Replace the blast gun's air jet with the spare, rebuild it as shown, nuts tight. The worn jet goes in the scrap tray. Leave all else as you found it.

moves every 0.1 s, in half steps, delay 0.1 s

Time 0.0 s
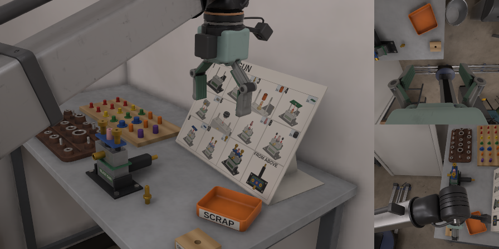C521 R514554413500600500563500423096e498505395

hold
R494502505500520500500
R484504515500554500460
R463510535500582500460
R442516556500598500460
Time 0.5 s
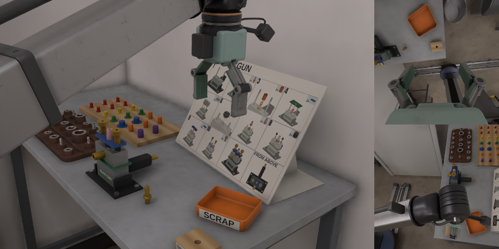C521 R512554414500600500550500413096e497505396

R421522578500602500500
R404528593500604500460
R395530601500604500480
R392530606500604500500
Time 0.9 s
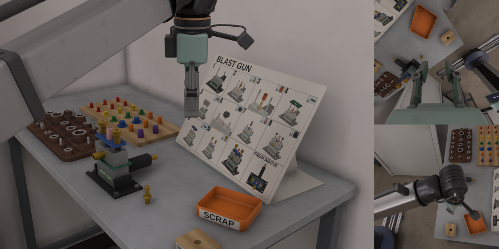C521 R499558427500600500493500400036e487508406

R392530606500604500500
R392530606502604501500
R390532605502604501500
R390530605502604501500
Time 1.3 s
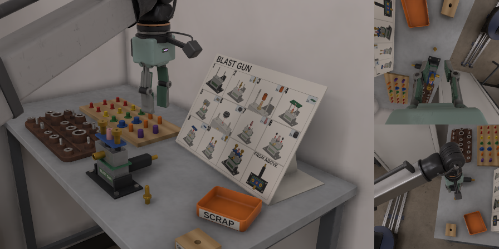C521 R481563445500600500438500422036e471512422

R393534602500604500500
R398540598500604500500
R416548582500602500500
R438552561500598500500
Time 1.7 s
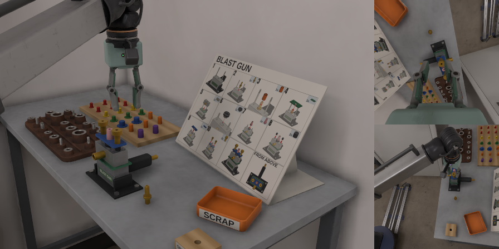C521 R463569462500600499405500470036e456517438

R463550535501578498500
R484548515
R495536504
R500520500502504501500
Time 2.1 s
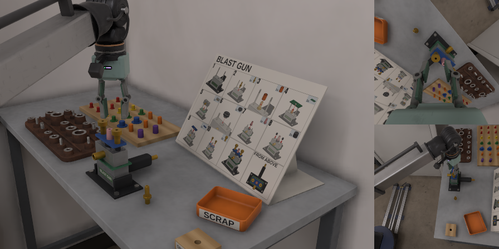C521 R457578468501600500401501511036e448525446

hold
hold
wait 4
R503506500
R503516500
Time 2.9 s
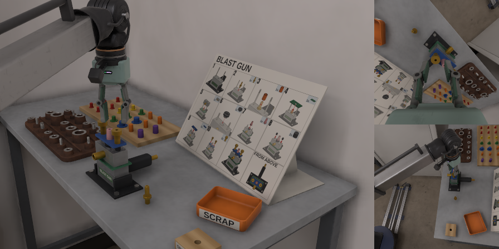C521 R457579468500600500401500511036e448527445

R504530501
R503538500
R503536500
R501526498500502500500
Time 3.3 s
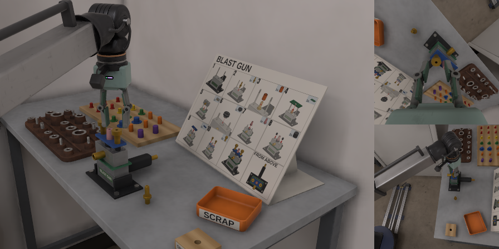C521 R458583468500600500401500511036e449530445

hold
R500506500
hold
R500500500500500500464
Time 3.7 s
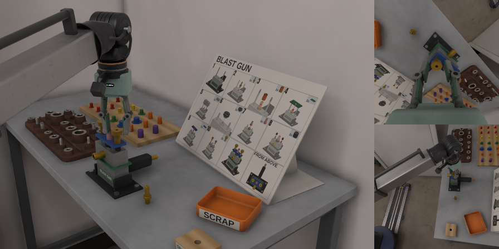C521 R458586468500600500401500512036e449533445

R500500500
hold
hold
hold
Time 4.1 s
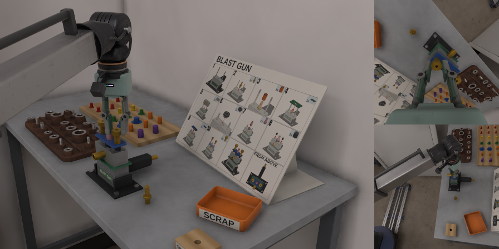C521 R458586468500600500401500512025e449533445

hold
R500500500500450500500
R500500500500400500500
R500500500500360500500
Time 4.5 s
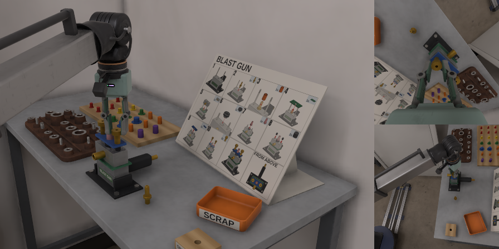C521 R458586468500600500400500500024e449533445

R500500500500350500500
R500500500500346500500
R500500500500346500500
R500500500500344500500
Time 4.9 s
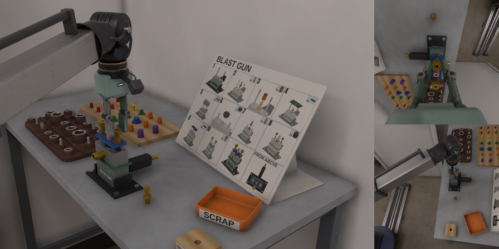C521 R458586468500600500435500424024e449533445

R500500500500346500500
R500500500500346500500
R500500500500346500500
R500500500500346500500
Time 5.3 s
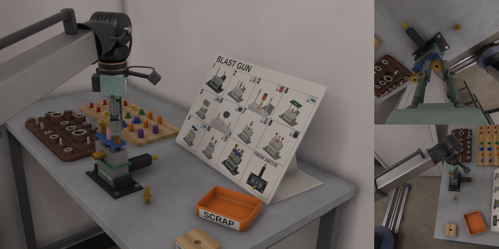C521 R458586468500600500518500402024e449533445

R500500500500344500500
R498500499500344500500
R498500499500346500500
R500500500500346500500
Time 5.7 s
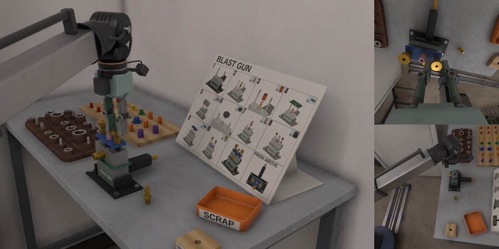C521 R458586468500600500588500453024e449533445

R500500500500346500500
R500500500500344500500
R500500500500346500500
R500500500500346500500
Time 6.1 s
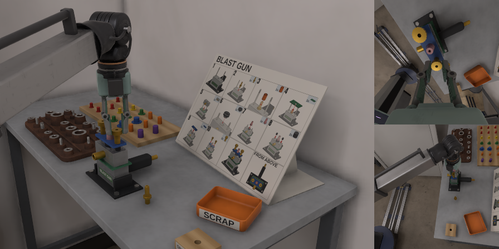C521 R458586468500600500592500539024e449533445

R500500500500346500500
R500500500500344500500
R500500500500344500500
R500500500500346500500
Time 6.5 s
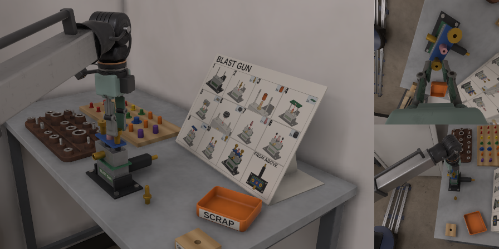C521 R458586468500600500528500596024e449533445

R500500500500346500500
R500500500500346500500
R500500500500354500510
R500500500500394500500
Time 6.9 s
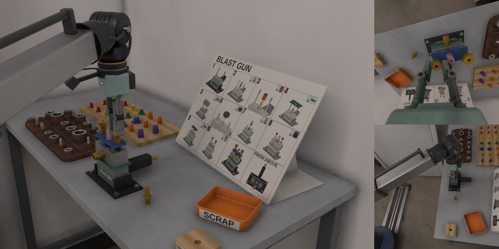C521 R458586468500600500443500582024e449533445

hold
R500500500500480500500
R500500500500504500500
R500500500500548500500
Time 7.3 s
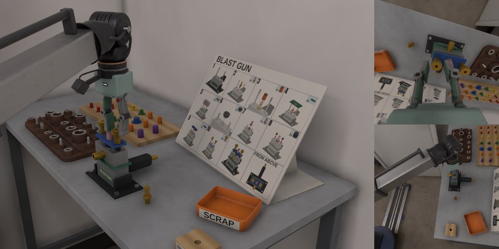C521 R458586468500600500418500557035e449533445

R500500500500598500500
R500500500500634500500
R500500500500650500500
R500500500500654500500
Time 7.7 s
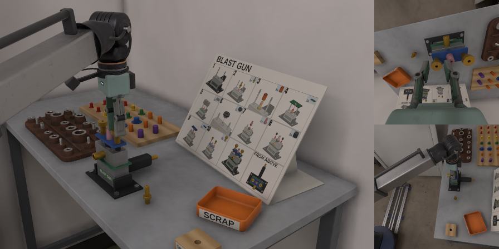C521 R458586468500600500459500591035e449533445

R500500500500654500500
R500500500500654500500
R500500500500654500500
R500500500500654500500
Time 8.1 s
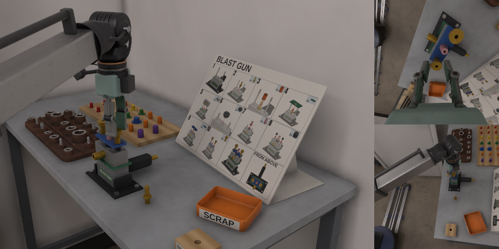C521 R458586468500600500545500589035e449533445

R500500500500654500500
R500500500500654500500
R500500500500654500500
R500500500500654500500
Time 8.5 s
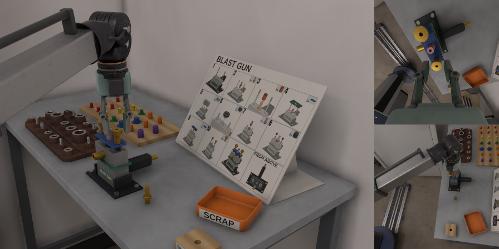C521 R458586468500600500598500521035e449533445

R500500500500654500500
R500500500500654500500
R500500500500654500500
R500500500500654500500
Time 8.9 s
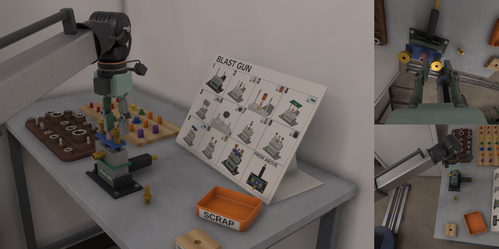C521 R458586468500600500578500438035e449533445

R500500500500654500500
R500500500500654500500
R500500500500654500500
R500500500500654500500
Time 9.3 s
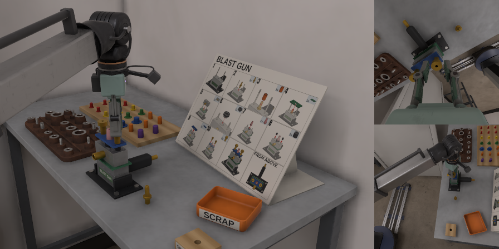C521 R458586468500600499501499400035e449533445

R500500500500654500500
R500500500501654498500
R500500500501646498500
R500500500500606500500
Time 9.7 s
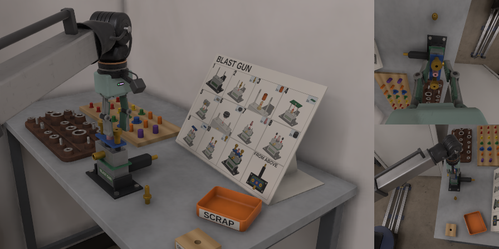C521 R458586468500600500423500436035e449533445

R500500500500558500500
hold
hold
hold
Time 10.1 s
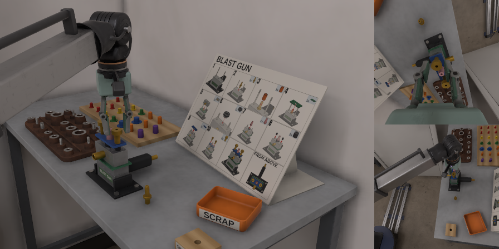C521 R458586468500600500405500468035e449533445

hold
R500500500500500500466
hold
hold
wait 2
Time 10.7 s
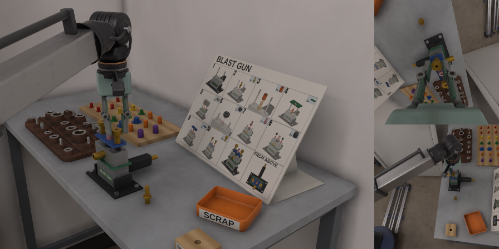C521 R458586468500600500405500468025e449533445

hold
R500500500500472500500
R500498500500426500500
R500498500500380500500
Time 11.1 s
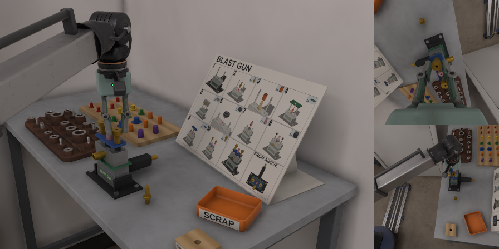C521 R458586468500600500408500461024e449533445

R500498500500356500500
R500498500500348500500
R500498500500346500500
R500498500500346500500
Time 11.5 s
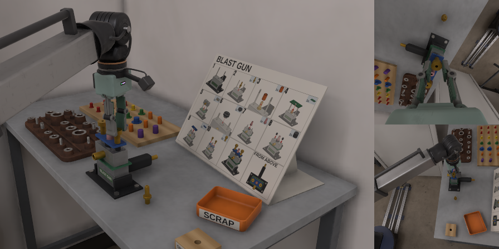C521 R458586468500600500464500407024e449533445

R500498500500346500500
R500498500500346500500
R500498500500346500500
R500498500500346500500
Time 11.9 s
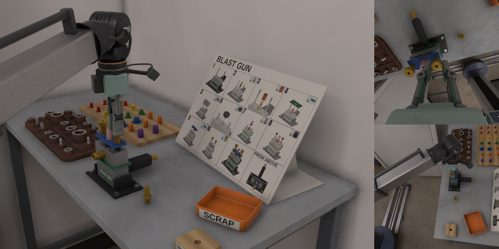C521 R458586468500600500550500413024e449533445

R500498500500346500500
R500498500500346500500
R500498500500346500500
R500498500500346500500
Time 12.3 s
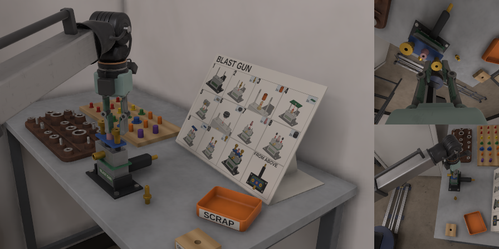C521 R458586468500600500599500484024e449533445

R500498500500344500500
R500498500500344500500
R500498500500346500500
R500498500500346500500
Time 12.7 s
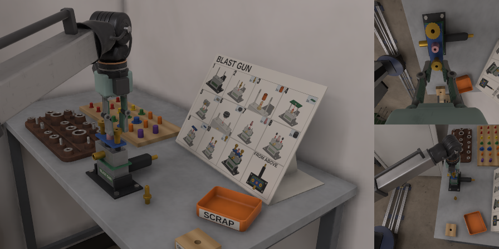C521 R458586468500600500574500567024e449533445

R500498500500346500500
R500498500500346500500
R500498500500346500500
R500498500500346500500
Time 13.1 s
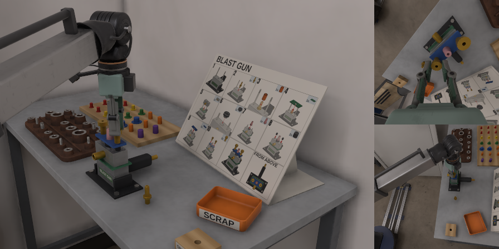C521 R458586468500600500495500600024e449533445

R500498500500346500500
R500498500500372500510
R500498500500418500500
hold
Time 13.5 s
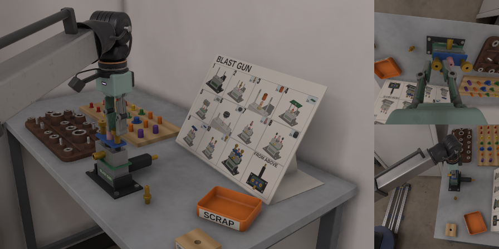C521 R458586468500600500423500564032e449533445

hold
R500500500500526500500
R500500500500574500500
R500500500500620500500
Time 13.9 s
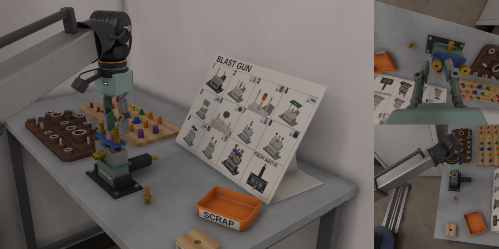C521 R458586468500600500422500563035e449533445

R500500500500644500500
R500500500500652500500
R500500500500654500500
R500500500500654500500
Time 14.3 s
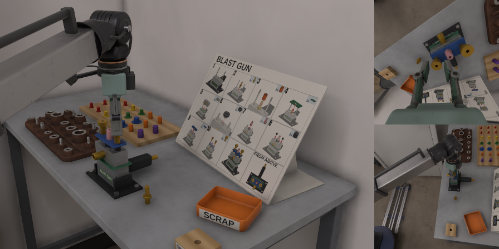C521 R458586468500600500491500600035e449533445

R500500500500654500500
R500500500500654500500
R500500500500654500500
R500500500500654500500
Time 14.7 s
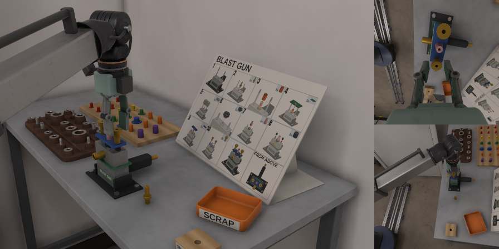C521 R458586468500600500572500570035e449533445

R500500500500654500500
R500500500500654500500
R500500500500654500500
R500500500500654500500
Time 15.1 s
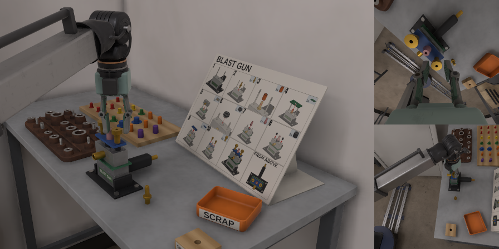C521 R458586468500600500599500488035e449533445

R500500500499654502500
R500500500499654502500
R500500500500654500500
R500500500500654500500
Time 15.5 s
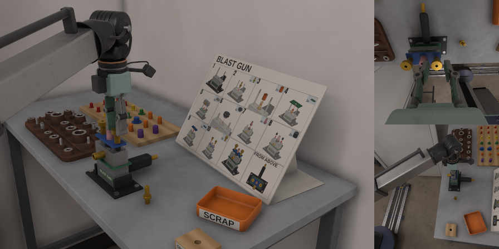C521 R458586468500600500563500422035e449533445

R500500500500654500500
R500500500500654500500
R500500500500654500500
R500500500500654500500
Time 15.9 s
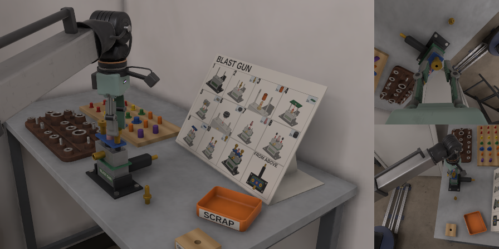C521 R458586468500600500468500405035e449533445

R500500500500654500500
R500500500500628500500
R500500500500582500500
hold
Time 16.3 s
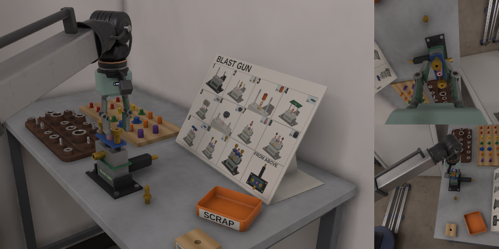C521 R458586468500600500409500459035e449533445

hold
hold
hold
R500500500500498500465
hold
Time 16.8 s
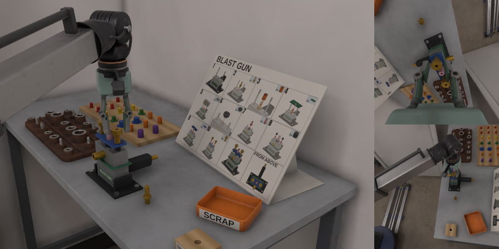C521 R458586468500600500405500468035e449533445

R500500500500500500500
hold
R500500500500492500500
R498500499500450500500
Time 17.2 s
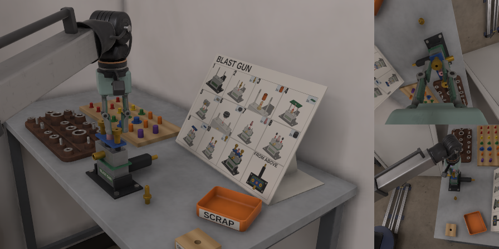C521 R458586468500600500406500467025e449533445

R498502499500402500500
R498502499500366500500
R498502499500352500500
R498502499500348500500
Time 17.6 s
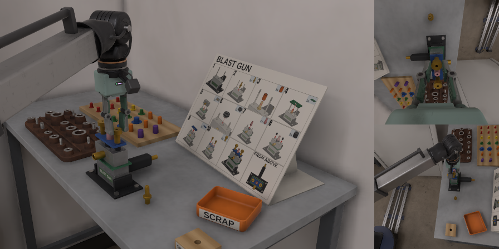C521 R458586468500600500428500431025e449533445

R498502499500346500500
R500502500500346500500
R500502500500344500500
R500502500500346500500
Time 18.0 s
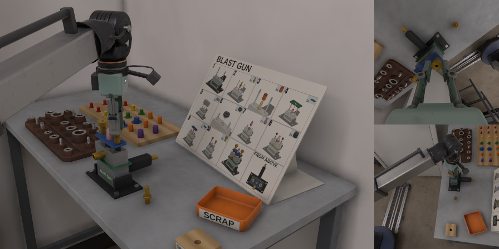C521 R458586468500600500508500400025e449533445

R500502500500346500500
R500502500500346500500
R500502500500346500500
R500502500500344500500
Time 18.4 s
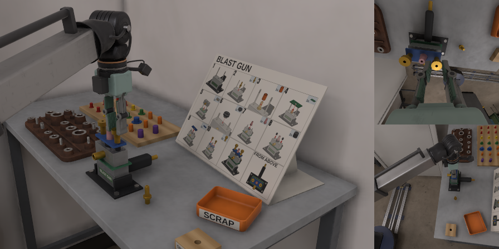C521 R458586468500600500582500443025e449533445

R500502500500346500500
R500502500500346500500
R500502500500346500500
R498502499500346500500
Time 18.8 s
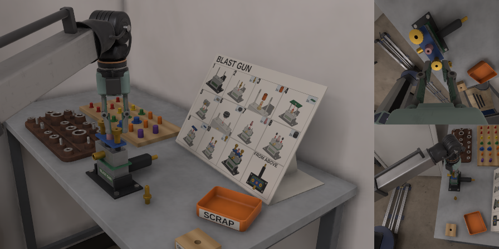C521 R458586468500600500598500518025e449533445

R498500499500346500500
R498500499500346500500
R498500499500344500500
R498500499500344500500
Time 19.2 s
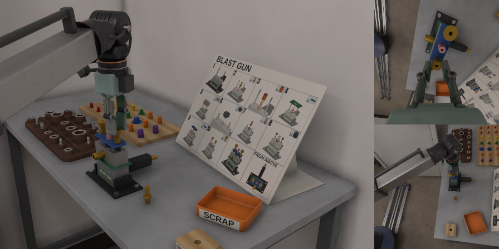C521 R458586468500600500539500592025e449533445

R498500499500346500500
R498500499500346500500
R498500499500354500510
R498500499500394500500
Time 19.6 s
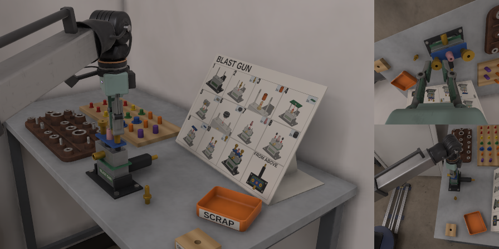C521 R458586468500600500452500588025e449533445

hold
R500500500500480500500
R502500501500504500500
R502500501500548500500
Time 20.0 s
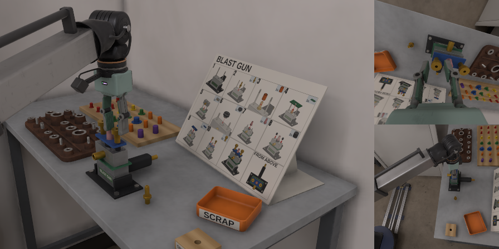C521 R457586468500600500418500557035e449533445

R500500500500598500500
R500500500500634500500
R500500500500650500500
R500500500500654500500
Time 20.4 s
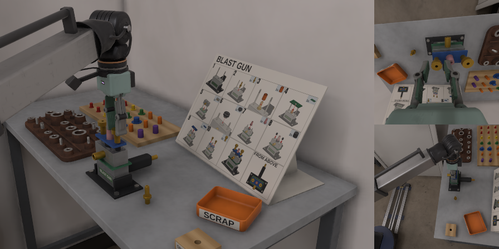C521 R458586468500600500449500586035e449533445

R500500500500654500500
R500500500500654500500
R500500500500654500500
R500500500500654500500
